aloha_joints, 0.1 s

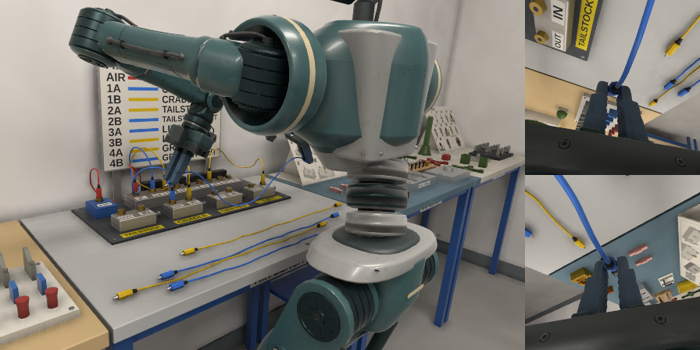R joints 100 48 -116 123 77 -102 1, 363 -292 156, 0 -53 -85, 96 -24 15, 13. L joints 102 29 -115 115 88 -97 2, 380 187 157, 1 48 -88, -99 -12 -7, 12. Torso joints 427. Base. Camera -397 653 408, 69 -68 -25, -69 -72 6
[1.773, 0.501, -2.005, 2.002, 1.536, -1.687, 0.036, 0.11, 1.741, 0.844, -2.019, 2.153, 1.341, -1.785, 0.021, 0.11, 0.427, 0.000, 0.000, 0.000]

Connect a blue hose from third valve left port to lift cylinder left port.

[1.788, 0.500, -1.909, 1.913, 1.579, -1.638, -0.008, 0.00, 1.782, 0.904, -1.932, 2.148, 1.405, -1.733, 0.028, 0.00, 0.427, 0.000, 0.000, 0.000]
